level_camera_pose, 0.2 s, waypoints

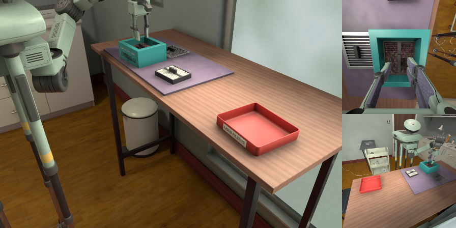R -140 382 1267, 0 100 -1, -80 0 -61, 40. Base. Camera 509, -1 54 84, 100 1 0
R465595567500600499420500439040 B500500500

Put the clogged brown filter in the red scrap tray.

R465599567500600499420500440000
